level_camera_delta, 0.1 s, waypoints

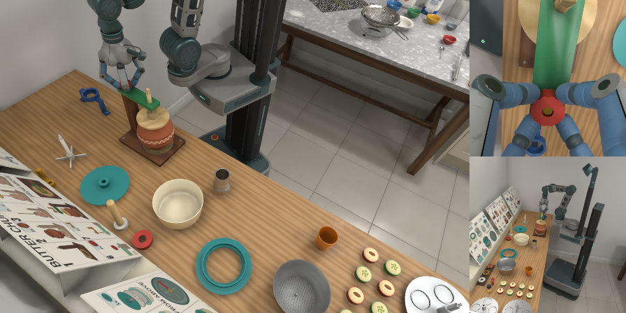R -320 666 816, 0 100 0, -94 0 -33, 32, tips 0 -25 157, 25 0 156, 0 26 157, -26 0 156. Base. Camera 921, 5 79 62, 100 -7 0

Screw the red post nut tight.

R499499500500559500486t500509497i489500495m500486495r511500495 B500500500
